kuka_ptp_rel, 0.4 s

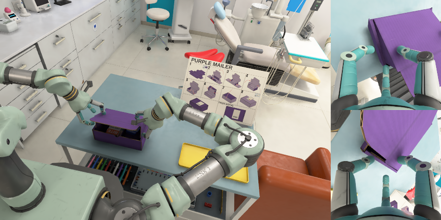R joints 109 52 -102 122 -105 68 -139, 476 -146 122, 27 40 -88, 93 11 34, 60, tips 0 -38 146, 32 20 146, -33 19 147. L joints 115 41 -111 118 -99 58 -14, 485 85 121, 24 -41 -88, 20 -86 46, 60, tips 0 37 147, 33 -19 147, -33 -19 147. Torso joints 324. Base. Camera -115 -286 809, 72 7 -69, 18 -98 9

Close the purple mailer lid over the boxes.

R: PTP_REL {A1 4.67, A2 -6.71, A3 -6.78, A4 3.17, A5 -9.97, A6 5.77, A7 -1.37}
R: GRIP(57.5)
R: SET_index({index_x 0.2, index_y -1.1, index_z -0.1})
L: PTP_REL {A1 3.77, A2 -7.08, A3 -5.18, A4 2.51, A5 -9.32, A6 5.10, A7 -0.50}
L: GRIP(58.5)
